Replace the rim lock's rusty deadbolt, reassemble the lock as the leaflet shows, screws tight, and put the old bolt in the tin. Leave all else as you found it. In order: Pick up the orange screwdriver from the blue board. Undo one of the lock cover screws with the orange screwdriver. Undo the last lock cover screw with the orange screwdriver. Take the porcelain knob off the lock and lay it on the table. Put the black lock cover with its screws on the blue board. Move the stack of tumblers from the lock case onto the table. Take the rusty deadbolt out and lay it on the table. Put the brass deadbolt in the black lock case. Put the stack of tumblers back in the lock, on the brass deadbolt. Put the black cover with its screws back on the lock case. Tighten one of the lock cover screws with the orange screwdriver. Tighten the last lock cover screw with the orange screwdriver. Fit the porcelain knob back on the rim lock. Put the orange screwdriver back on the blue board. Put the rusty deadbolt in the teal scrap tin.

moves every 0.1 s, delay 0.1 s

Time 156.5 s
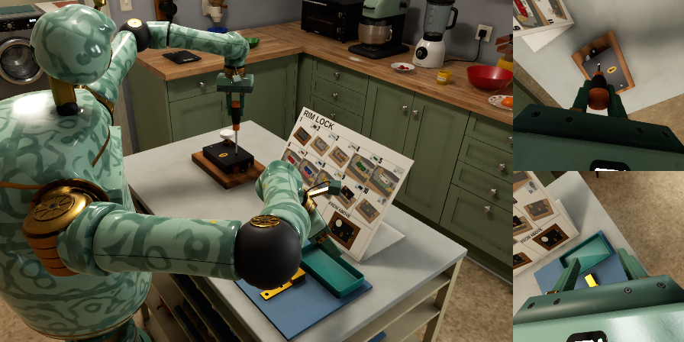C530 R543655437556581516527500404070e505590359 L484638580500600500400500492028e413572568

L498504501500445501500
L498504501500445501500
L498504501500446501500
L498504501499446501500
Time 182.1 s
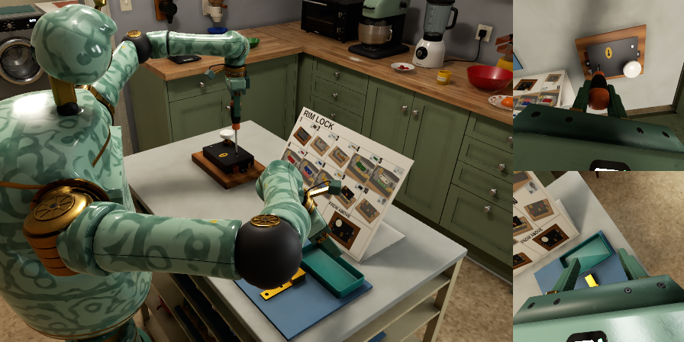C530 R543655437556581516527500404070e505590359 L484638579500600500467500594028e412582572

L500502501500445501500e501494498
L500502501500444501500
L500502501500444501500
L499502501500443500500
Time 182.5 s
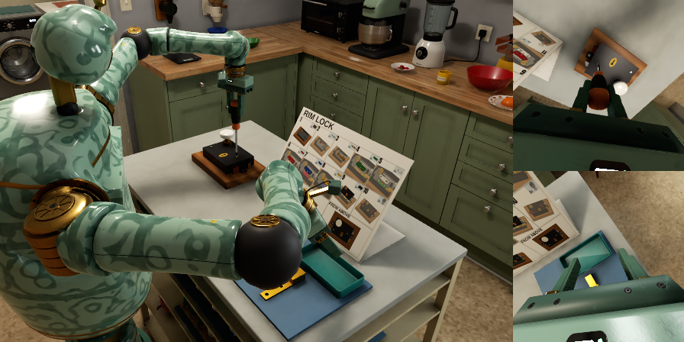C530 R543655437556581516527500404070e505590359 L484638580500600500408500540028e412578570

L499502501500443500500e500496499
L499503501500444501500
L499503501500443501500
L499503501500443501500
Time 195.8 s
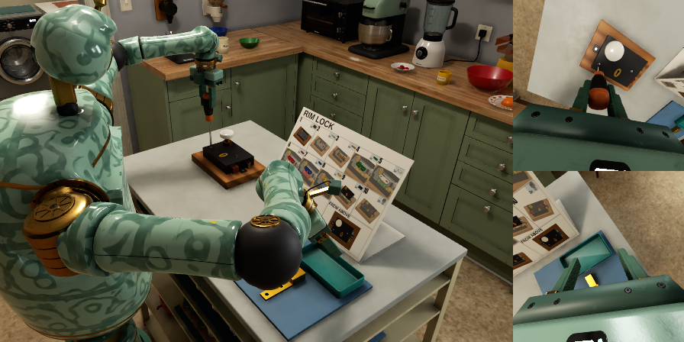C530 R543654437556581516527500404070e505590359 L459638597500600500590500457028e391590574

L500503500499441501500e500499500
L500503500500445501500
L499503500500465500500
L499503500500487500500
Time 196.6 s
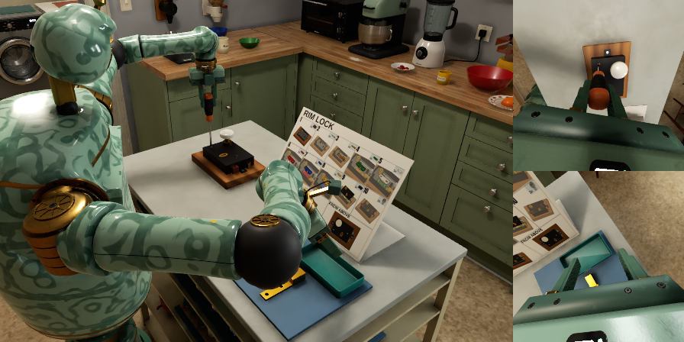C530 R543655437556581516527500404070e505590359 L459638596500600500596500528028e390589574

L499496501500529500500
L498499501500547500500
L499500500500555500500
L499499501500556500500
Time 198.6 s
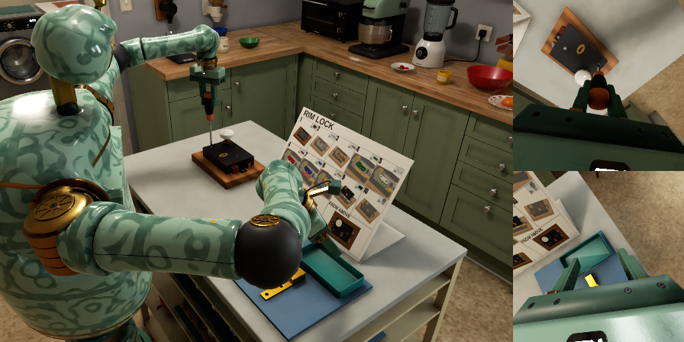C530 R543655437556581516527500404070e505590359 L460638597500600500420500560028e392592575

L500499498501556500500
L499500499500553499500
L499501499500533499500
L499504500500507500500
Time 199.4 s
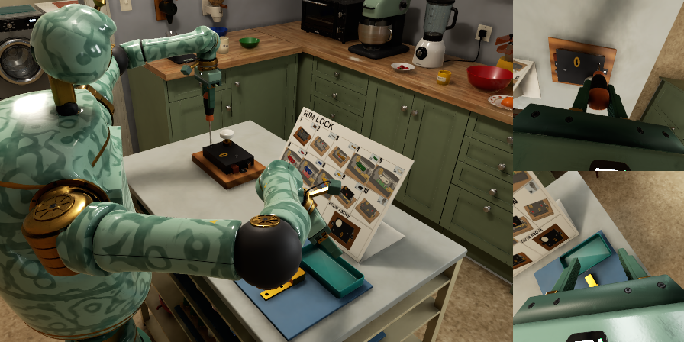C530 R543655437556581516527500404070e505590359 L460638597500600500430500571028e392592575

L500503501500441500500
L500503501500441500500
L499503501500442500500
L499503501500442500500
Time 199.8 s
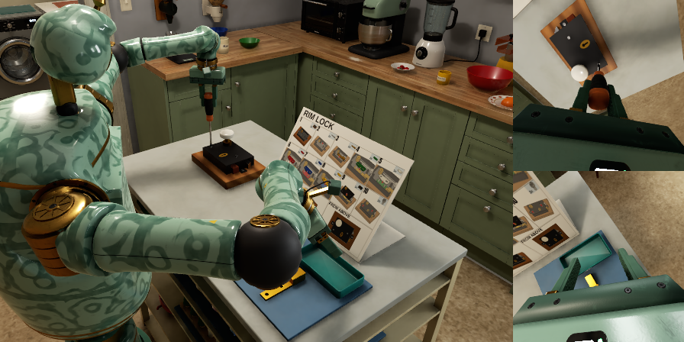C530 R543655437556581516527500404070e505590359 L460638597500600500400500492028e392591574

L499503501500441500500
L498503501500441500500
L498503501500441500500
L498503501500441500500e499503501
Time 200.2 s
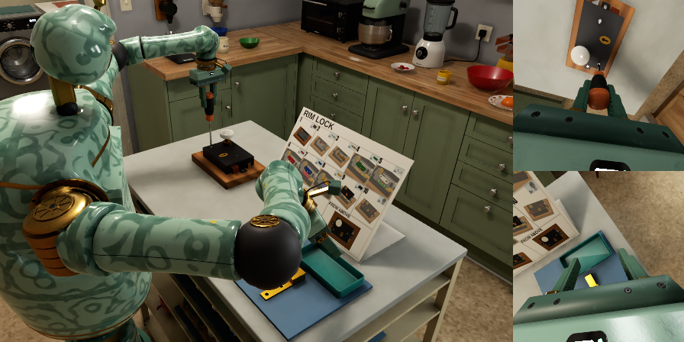C530 R543655437556581516527500404070e505590359 L460638597500600500442500418028e391590574

L499503501500442500500
L498503500500442500500
L499503500500441500500
L499503500500441501500
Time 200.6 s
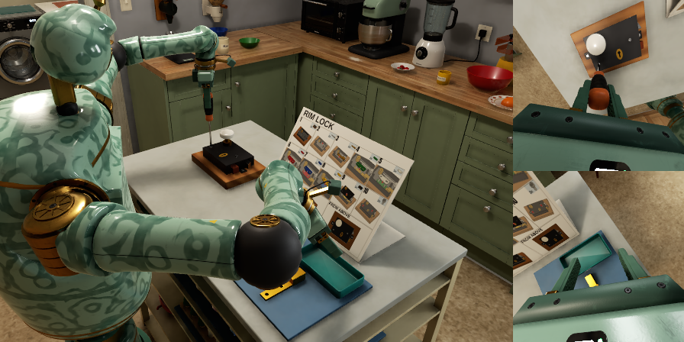C530 R543654437556581516527500404070e505590359 L459638597500600500526500403028e391590574

L499503500500441501500
L499503499500442501500e499500500
L499503499500442501500
L499503499500441501500
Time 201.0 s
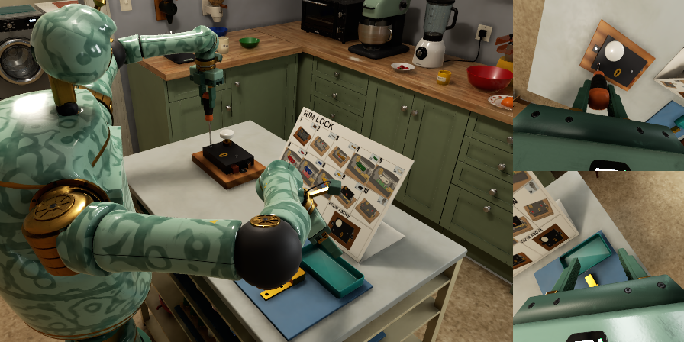C530 R543655437556581516527500404070e505590359 L459638597500600500591500458028e391588574

L499503500500442501500e501498500
L499503500500446501500
L499503500500465500500
hold
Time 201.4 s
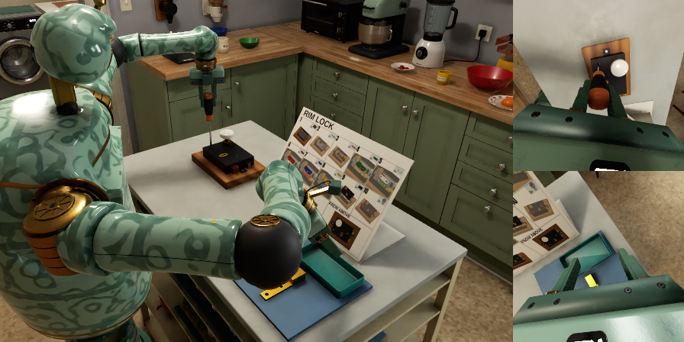C530 R543655437556581516527500404070e505590359 L459638596500600500596499528028e390587574

hold
hold
L499500500499503501500
L499497500500510501500
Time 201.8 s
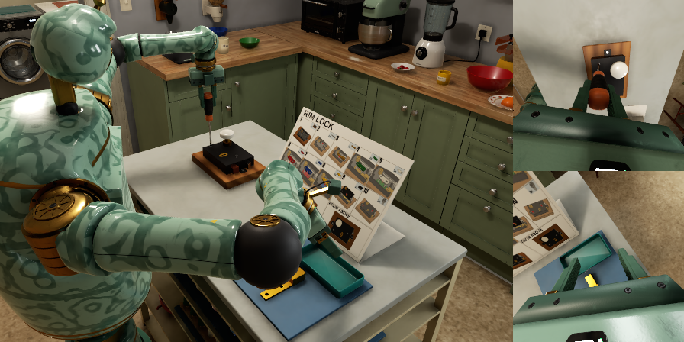C530 R543655437556581516527500404070e505590359 L459638596500600500596500528028e390587574

L499496500500529500500
L498497500500547500500
L498500500500554500500
L499500501500557500500
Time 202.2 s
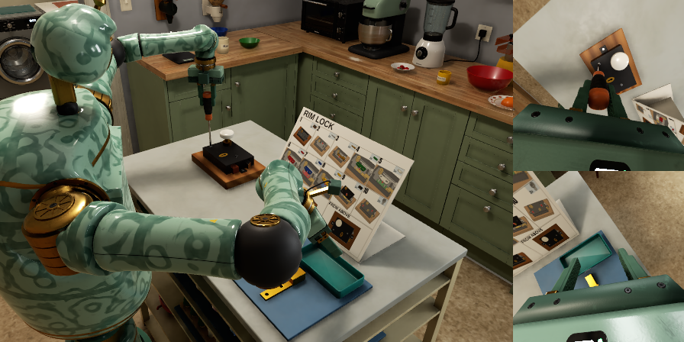C530 R543654437556581516527500404070e505590359 L459637597500600500595500468028e390588574

L500499501500557500500e501506501
L500499501500557500500
L500500501500557500500
L500499501500556500500
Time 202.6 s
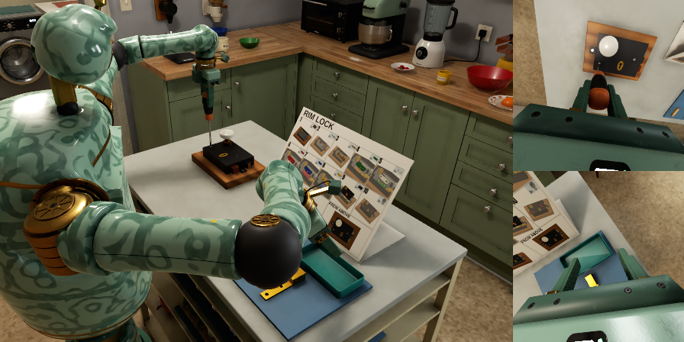C530 R543655437556581516527500404070e505590359 L459637597500600500536500407028e391589574

L500499500500556499500
L500499500501556499500
L500500500501556499500
L501500500500557500500
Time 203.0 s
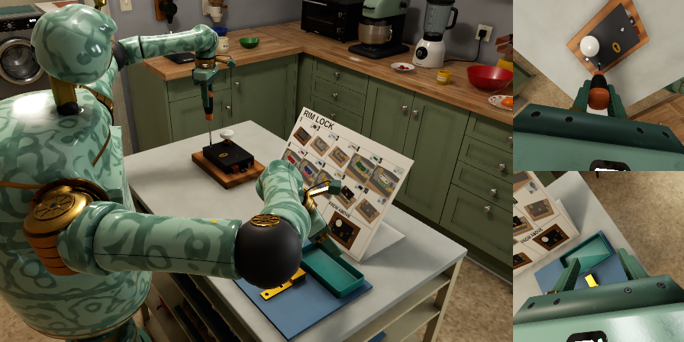C530 R543654437556581516527500404070e505590359 L459637597500600500453500412028e391590574

L501499500500557500500
L501499500500556499500e501505501
L501500500500556499500
L500500499500557500500
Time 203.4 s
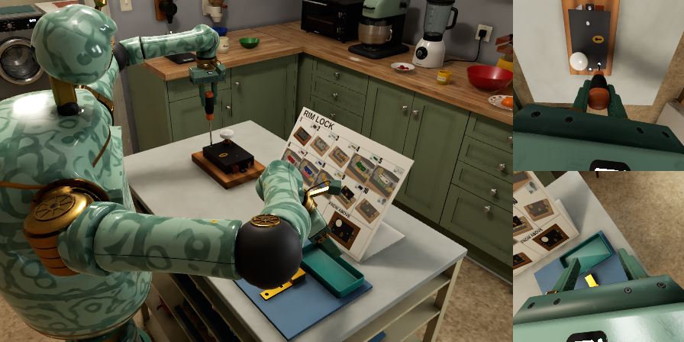C530 R543655437556581516527500404070e505591359 L460638598500600500402500478028e392591574

L500499499501557500500
L500499499500556499500
L500499499500556499500
L500499498500556499500
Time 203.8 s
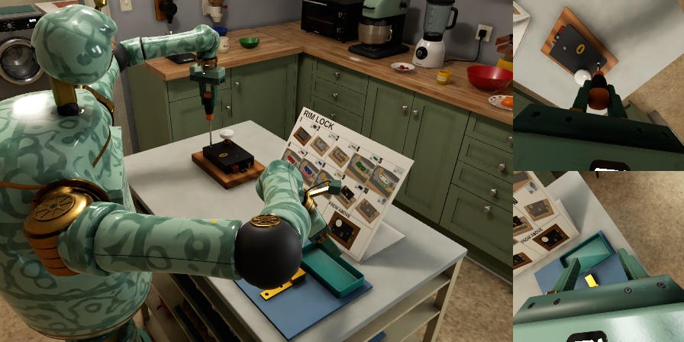C530 R543654437556581516527500404070e505590359 L460637597500600500420500560028e392591574

L500499498500556500500
L500500499500552500500
L500502499500533499500
L499504499500508499500
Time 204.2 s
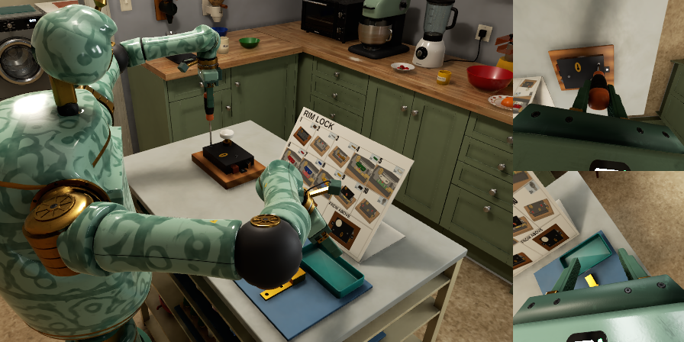C530 R543655437556581516527500404070e505591359 L460638597500600500478500598028e392592575

L500503500500477500500e500503501
L500502501499453500500
L500503501499444500500
L500503501500442500500
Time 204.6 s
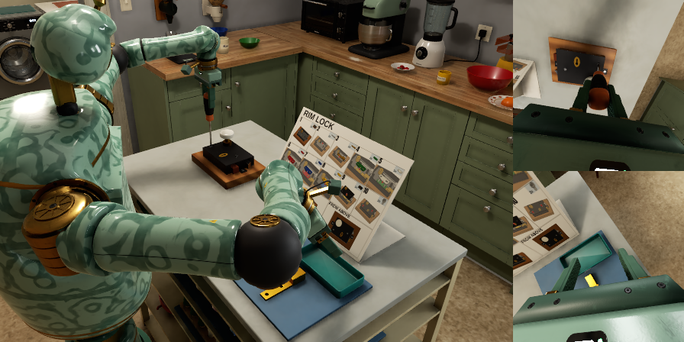C530 R543655437556581516527500404070e505590359 L460638597500600500430500571028e392592575

L499503501500441500500
L499503501500441500500e500502501
L499503501500442500500
L499503501500442500500
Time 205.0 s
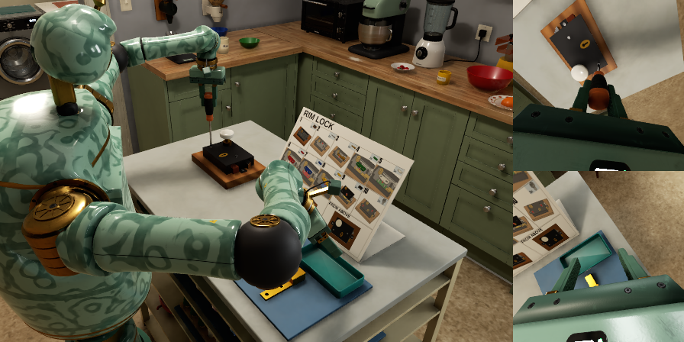C530 R543655437556581516527500404070e505590359 L460638597500600500400500492028e392591574

L498503501500442500500
L498503501500442500500
L498503501500441500500
L498503501500441500500e497502500
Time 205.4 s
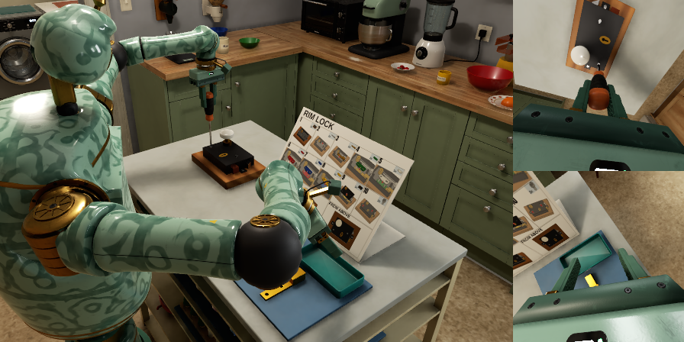C530 R543655437556581516527500404070e505590359 L459638597500600500442500418028e391590574

L499503500500442500500
L499503500500441500500
L499503500500442500500
L499503500500441500500e500502501
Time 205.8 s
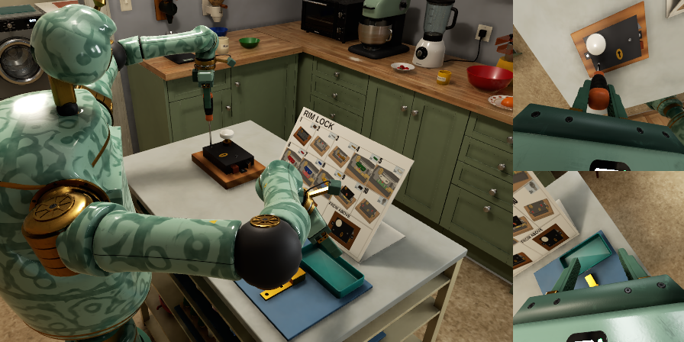C530 R543654437556581516527500404070e505590359 L459638597500600500525500403028e391589574

L499503500500441501500
L499503500500441500500
L499503499500441500500
L499503499500442501500
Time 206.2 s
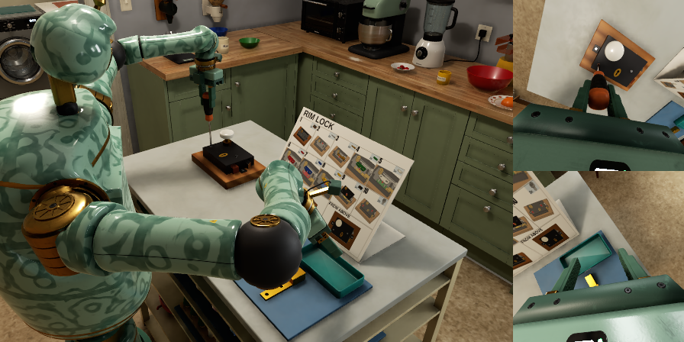C530 R543655437556581516527500404070e505590359 L459638596501600500591500458028e390589574

L500503500499441501500e502498500
L500503500499445501500
L499503500500466500500
L499503500500488500500
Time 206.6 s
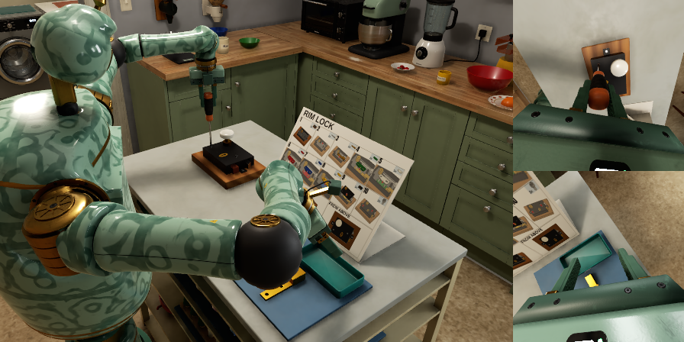C530 R543655437556581516527500404070e505590359 L460638596500600500596500528028e391587574

hold
hold
L499499500499503500500
L498496500500510500500
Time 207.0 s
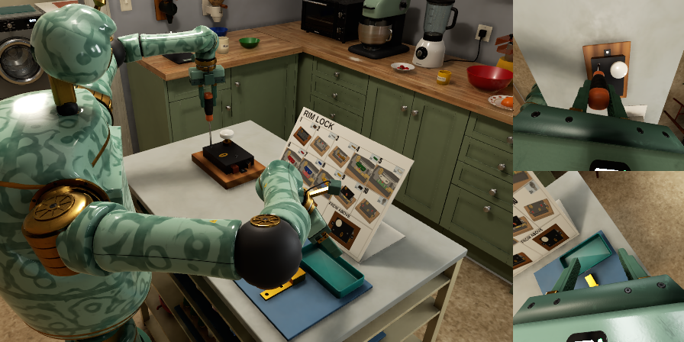C530 R543655437556581516527500404070e505590359 L460638596500600500596500528028e391587574

L498496500500529500500
L498498500500548500500
L499500501500555500500
L500500501500556500500
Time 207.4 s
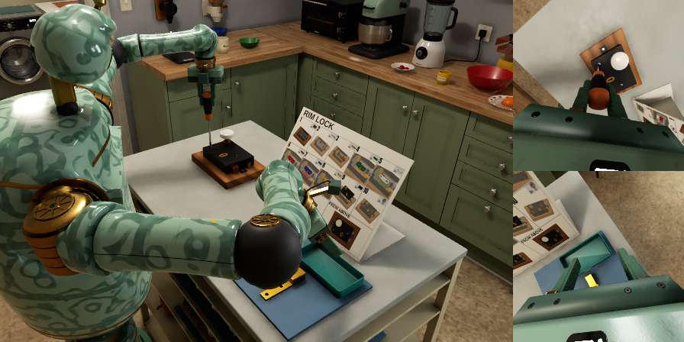C530 R543654437556581516527500404070e505590359 L459637597500600500594500467028e390588574

L499500501500557500500
L499499501500557500500e500507501
L500499501501556500500
L500500501500556500500
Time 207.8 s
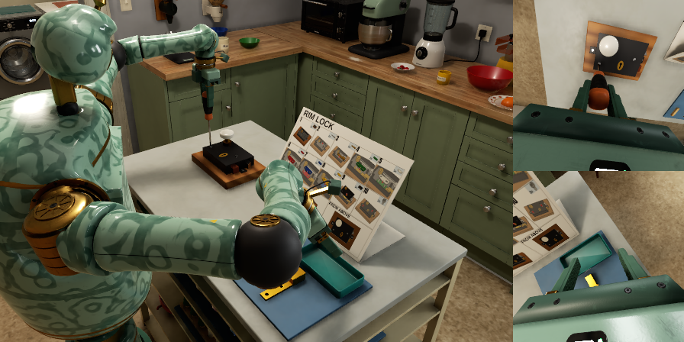C530 R543655437556581516527500404070e505590359 L459637597500600500536500407028e391590574

L500500501500556499500
L500500500500557499500
L501499500500556499500
L501499500500556500500
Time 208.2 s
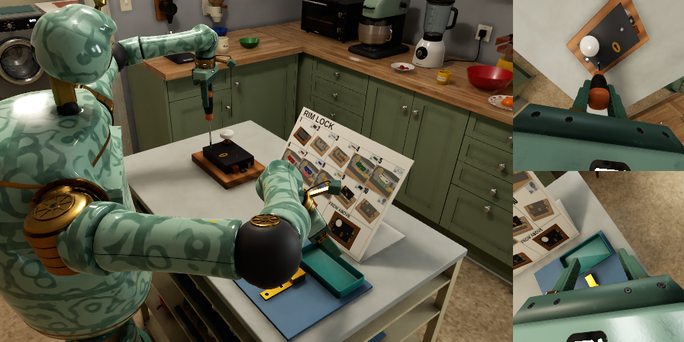C530 R543654437556581516527500404070e505590359 L459637598500600500453500412028e391590574

L501499500501556500500
L501499500501557499500
L501499499500557499500
L500500499500556500500e501505501
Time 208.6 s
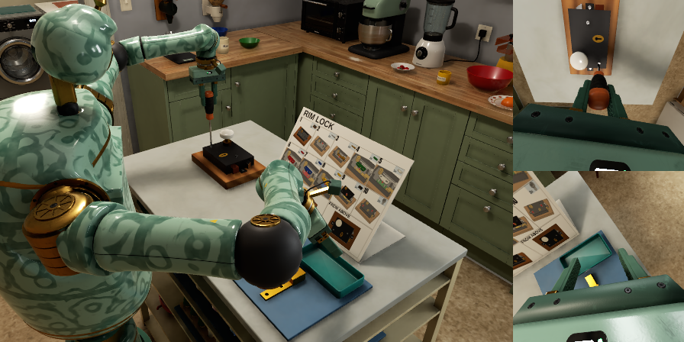C530 R543654437556581516527500404070e505590359 L460637598500600500402500478028e392590574

L500500499500556500500
L501500499500556499500
L501499499500557499500
L499499498500556499500
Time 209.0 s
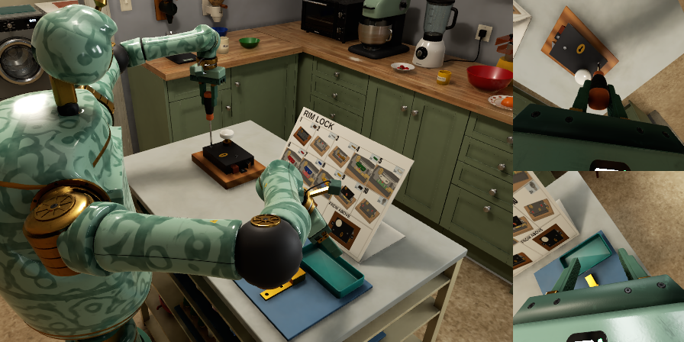C530 R543654437556581516527500404070e505590359 L460637597500600500420500560028e392592575

L499499498500556499500
L499500499500553500500
L500502499500533500500
L500504499500507500500
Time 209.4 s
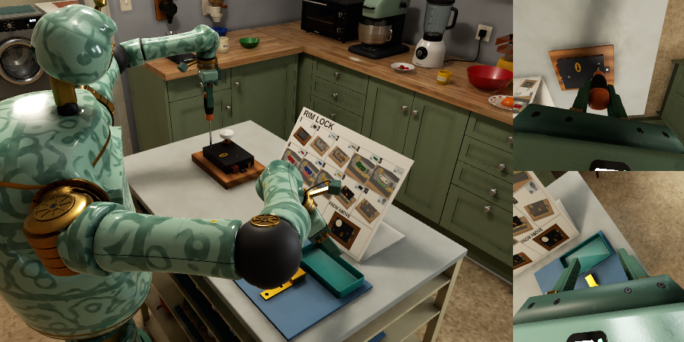C530 R543655437556581516527500404070e505590359 L460638597500600500478500598028e392592575

L500503500500477500500
L500502501500454500500e500502501
L500502501499444500500
L499502501499441500500
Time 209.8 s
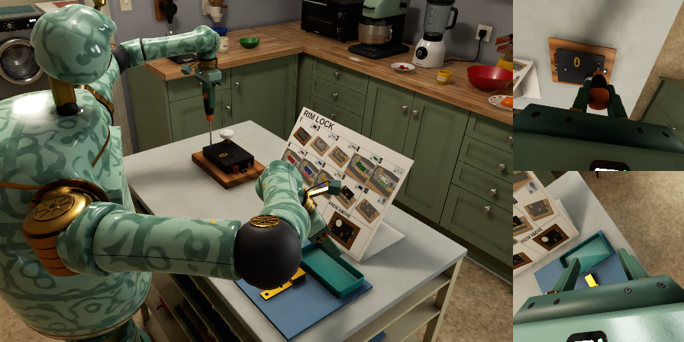C530 R543654437556581516527500404070e505590359 L460638597500600500430500571028e392592575

L499502501500441500500
L499502501500442500500
L499502501500442500500
L499503501500441500500e500502501
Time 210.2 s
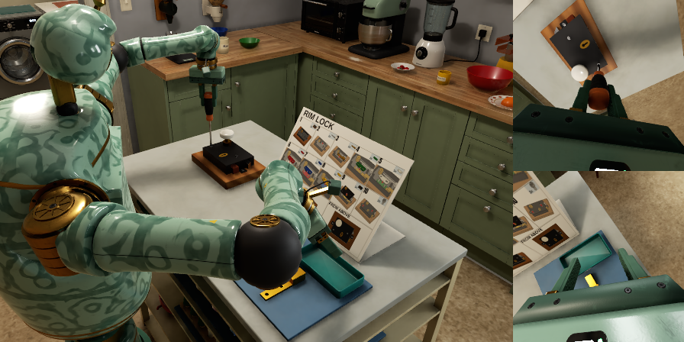C530 R543655437556581516527500404070e505590359 L460638597500600500400500492028e392591574

L499503501500441500500
L498503501500441500500
L498503501500442500500
L498503501500441500500
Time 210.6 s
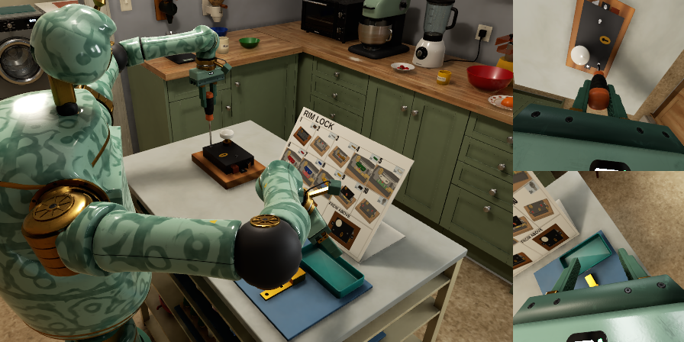C530 R543655437556581516527500404070e505590359 L459638597500600500442500418028e391591574

L498503500500441500500
L499503500500441501500e498502500
L499503500500442501500
L499503500500442501500
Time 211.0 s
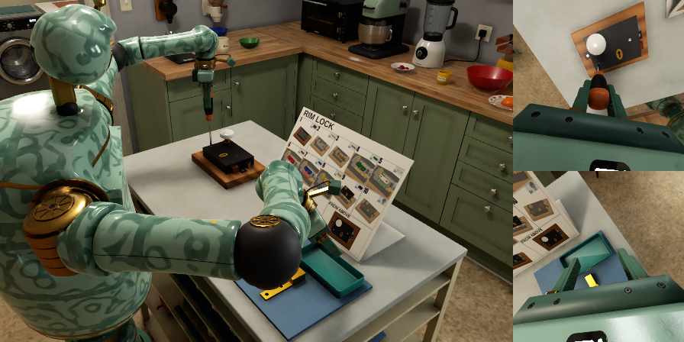C530 R543655437556581516527500404070e505590359 L459638597500600500526500403028e391590574

L498503499500441501500
L498503499500441501500
L499503500500441501500e499500500
L499503500500441501500
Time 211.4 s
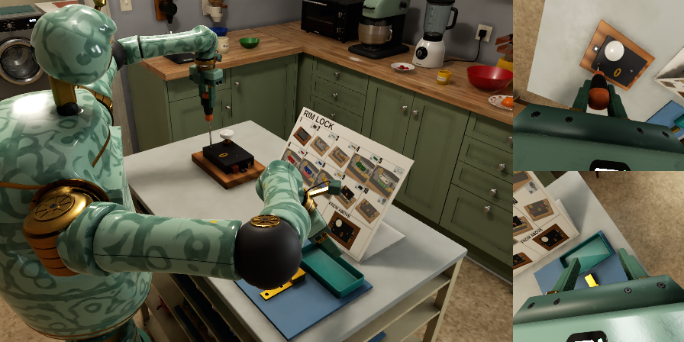C530 R543654437556581516527500404070e505590359 L459638597500600500591500458028e390589574

L499503500500442501500
L500503500500446501500
L499503500500466501500
L499503500500487501500
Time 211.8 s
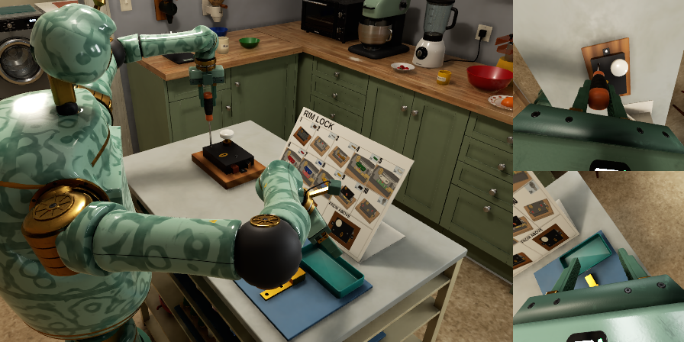C530 R543655437556581516527500404070e505590359 L460638596500600500596499528028e391587574

hold
hold
L499499500499503500500
L499496500499510500500
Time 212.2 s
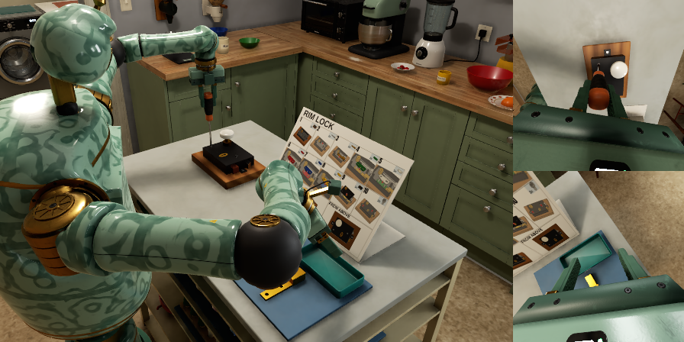C530 R543655437556581516527500404070e505590359 L459638596500600500596499528028e390587574

L499496500500529500500
L499498500500547500500e501506501
L499500500500555500500
L499500501500557500500
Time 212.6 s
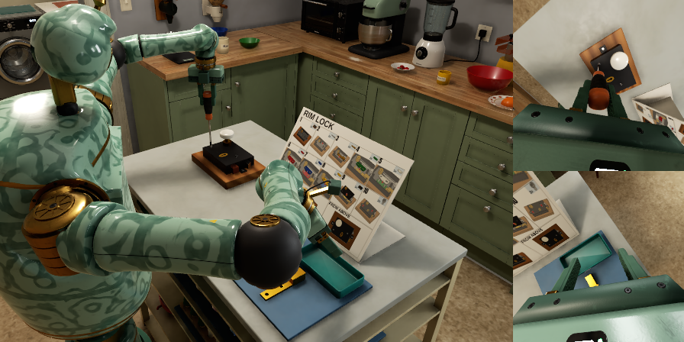C530 R543655437556581516527500404070e505590359 L459637597500600500594500467028e391589574

L499499501500556500500
L499499501500556499500
L500499500500556499500
L500500500501556500500
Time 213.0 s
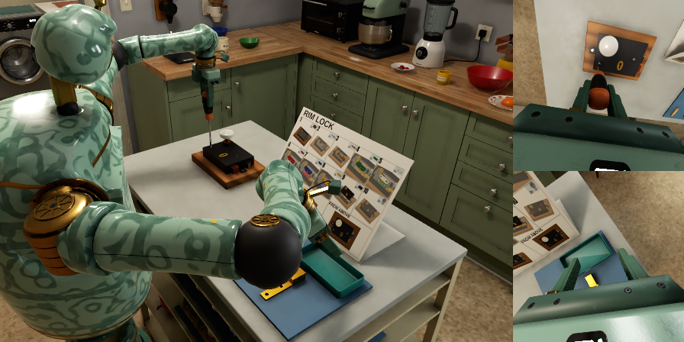C530 R543654437556581516527500404070e505590359 L459637597500600500537499407028e391590574

L500500501501557500500
L501499501500557499500
L501499500500556499500e501504501
L500499500500556500500
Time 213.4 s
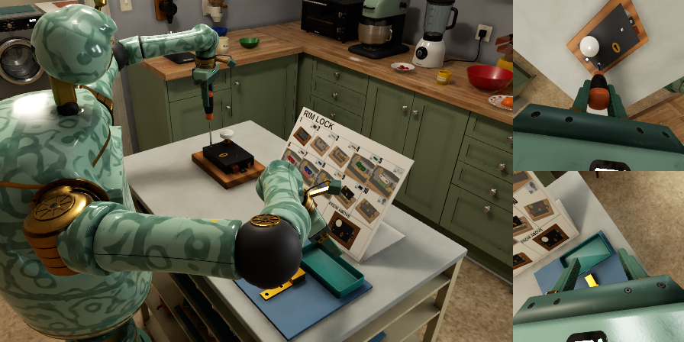C530 R543654437556581516527500404070e505590359 L460637597500600500453500412028e391590574

L500500500500557500500
L501499499500557499500
L501500499500556499500
L500499500500556499500
